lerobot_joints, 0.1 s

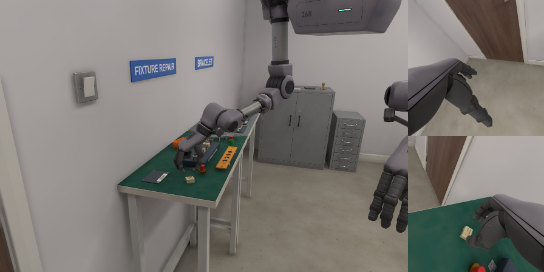R joints -12 -3 88 -21 -42 31, 398 -280 59, 0 1 -100, 94 -35 0, 42, tips 15 18 124, 23 75 126, 5 75 125, -11 40 66, -27 37 59. L joints -20 22 121 13 -63 12, 381 348 206, 0 0 -100, -100 0 0, 96, tips 15 12 123, 26 -105 124, 5 -106 125, -16 -106 122, -40 -102 103. Torso joints 680. Base. Camera 924 469 476, -59 -75 -30, -79 62 1
{"right_j1.pos": -12.1, "right_j2.pos": -3.3, "right_j3.pos": 88.1, "right_j4.pos": -20.9, "right_j5.pos": -42.1, "right_j6.pos": 30.7, "right_grip.pos": 43, "right_thumb_x.pos": 15.1, "right_thumb_y.pos": 18.4, "right_thumb_z.pos": 124.4, "right_index_x.pos": 23.0, "right_index_y.pos": 75.3, "right_index_z.pos": 125.7, "right_middle_x.pos": 5.0, "right_middle_y.pos": 74.8, "right_middle_z.pos": 125.0, "right_ring_x.pos": -11.3, "right_ring_y.pos": 39.9, "right_ring_z.pos": 65.7, "right_little_x.pos": -27.0, "right_little_y.pos": 37.3, "right_little_z.pos": 59.5, "left_j1.pos": -19.8, "left_j2.pos": 21.9, "left_j3.pos": 120.9, "left_j4.pos": 13.3, "left_j5.pos": -62.9, "left_j6.pos": 12.4, "left_grip.pos": 100, "left_thumb_x.pos": 15.0, "left_thumb_y.pos": 12.0, "left_thumb_z.pos": 123.1, "left_index_x.pos": 25.9, "left_index_y.pos": -105.4, "left_index_z.pos": 124.4, "left_middle_x.pos": 5.0, "left_middle_y.pos": -106.2, "left_middle_z.pos": 125.3, "left_ring_x.pos": -16.1, "left_ring_y.pos": -106.3, "left_ring_z.pos": 121.7, "left_little_x.pos": -39.7, "left_little_y.pos": -102.0, "left_little_z.pos": 103.2, "t1.pos": 680.0, "forward.pos": 0.0, "left.pos": 0.0, "turn_left.pos": 0.0}

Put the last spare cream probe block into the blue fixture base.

{"right_j1.pos": -11.9, "right_j2.pos": -3.2, "right_j3.pos": 87.2, "right_j4.pos": -21.1, "right_j5.pos": -41.7, "right_j6.pos": 30.4, "right_grip.pos": 43, "right_thumb_x.pos": 15.4, "right_thumb_y.pos": 17.9, "right_thumb_z.pos": 124.4, "right_index_x.pos": 23.3, "right_index_y.pos": 75.4, "right_index_z.pos": 125.7, "right_middle_x.pos": 5.0, "right_middle_y.pos": 74.2, "right_middle_z.pos": 125.0, "right_ring_x.pos": -11.4, "right_ring_y.pos": 39.8, "right_ring_z.pos": 65.8, "right_little_x.pos": -27.0, "right_little_y.pos": 37.3, "right_little_z.pos": 59.5, "left_j1.pos": -19.8, "left_j2.pos": 21.9, "left_j3.pos": 121.0, "left_j4.pos": 13.3, "left_j5.pos": -62.9, "left_j6.pos": 12.4, "left_grip.pos": 100, "left_thumb_x.pos": 15.0, "left_thumb_y.pos": 12.0, "left_thumb_z.pos": 123.1, "left_index_x.pos": 25.9, "left_index_y.pos": -105.4, "left_index_z.pos": 124.4, "left_middle_x.pos": 5.0, "left_middle_y.pos": -106.2, "left_middle_z.pos": 125.3, "left_ring_x.pos": -16.1, "left_ring_y.pos": -106.3, "left_ring_z.pos": 121.7, "left_little_x.pos": -39.7, "left_little_y.pos": -102.0, "left_little_z.pos": 103.2, "t1.pos": 679.9, "forward.pos": -0.2, "left.pos": -0.1, "turn_left.pos": 0.0}
